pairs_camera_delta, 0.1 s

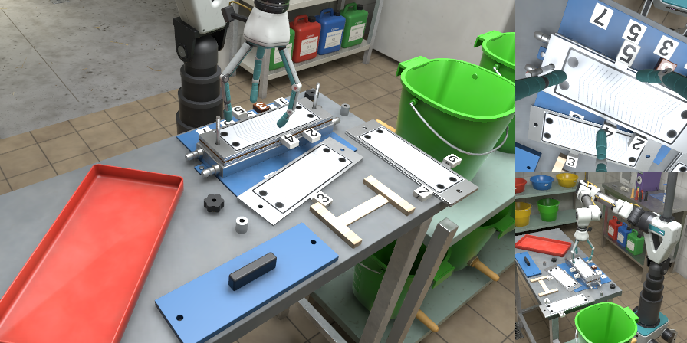R -6 -117 922, -14 79 59, 84 -22 49, 100, tips 0 -56 199, 49 28 200, -49 29 199. Base. Camera 587, 7 -77 -63

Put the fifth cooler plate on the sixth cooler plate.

position x=-1 y=+1 z=+1 rotation rx=+0.1 ry=+0.0 rz=+0.0 grip=+1 thumb thumb_x=+0 thumb_y=+1 thumb_z=+0 index index_x=+0 index_y=+0 index_z=+0 middle middle_x=+0 middle_y=+0 middle_z=+0 | base forward=+0 left=+0 turn_left=+0.0
